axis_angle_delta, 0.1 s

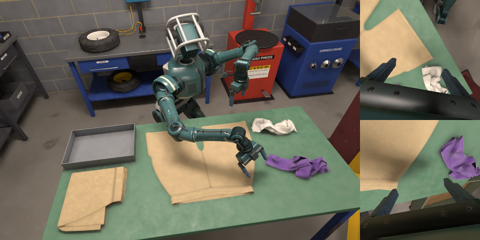R 692 -257 914, 51 17 -84, 18 94 30, 110. L 416 -16 1041, 0 0 -100, 0 100 0, 110. Base. Camera 869 -935 1823, -51 52 -69, 74 67 -5

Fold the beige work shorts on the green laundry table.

right position: -0.2 -0.9 0.5; rotation: -0.50 0.33 -0.80 10.0
left position: 0.0 0.0 0.0
base: 0.0 0.0 0.0
